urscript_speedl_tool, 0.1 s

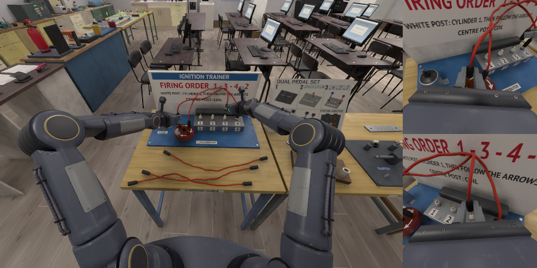R 149 509 726, -37 51 78, 91 0 42, 16. L -130 519 654, 38 51 78, 90 0 -44, 16. Base. Head 5 45. Camera 1470, 0 71 71, 100 0 0

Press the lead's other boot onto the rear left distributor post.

speedl(in_tool([-0.045, 0.007, 0.038, 0.00, 0.00, 0.00]), a=5) # right
rq_move(255) # right
speedl(in_tool([-0.051, -0.007, 0.027, -0.03, 0.08, -0.05]), a=5) # left
rq_move(255) # left
set_base([0.000, 0.000, 0.00])
set_head([0.00, 0.00])
